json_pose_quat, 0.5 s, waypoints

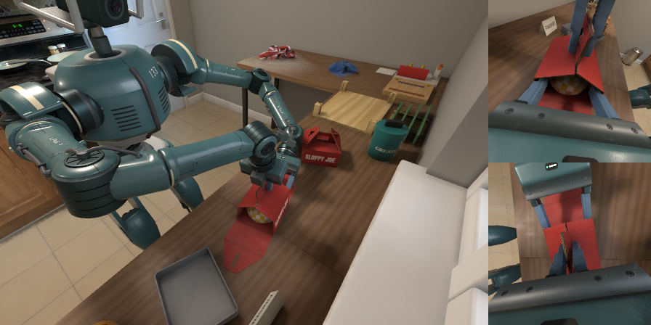R 487 62 105, -2 31 -95, 100 8 0, 13. L 485 102 48, 6 -91 -42, -100 -7 1, 79. Base. Camera 679 -354 583, -41 64 -65, 85 53 -2
{"right": {"position": [0.487, 0.062, 0.105], "rotation": [0.113, -0.669, -0.726, -0.107], "gripper": 0.013}, "left": {"position": [0.485, 0.102, 0.048], "rotation": [0.370, 0.616, -0.573, 0.394], "gripper": 0.079}, "base": [0.000, 0.000, 0.000]}

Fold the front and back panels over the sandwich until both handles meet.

{"right": {"position": [0.487, 0.062, 0.102], "rotation": [0.113, -0.671, -0.725, -0.107], "gripper": 0.012}, "left": {"position": [0.486, 0.102, 0.048], "rotation": [0.369, 0.617, -0.573, 0.394], "gripper": 0.080}, "base": [0.000, 0.000, 0.001]}
